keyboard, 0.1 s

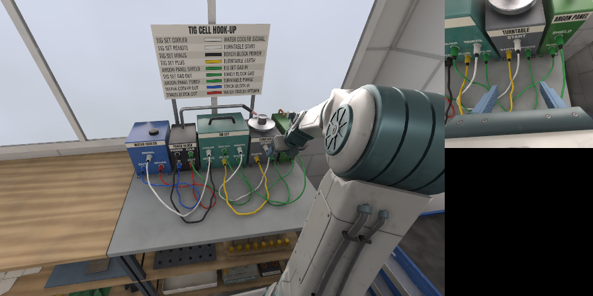R 230 456 577, -7 86 50, 99 0 13, 80. Base. Head -11 37. Camera 653, 0 60 80, 100 0 0

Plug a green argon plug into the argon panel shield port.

> a10 r1 s10
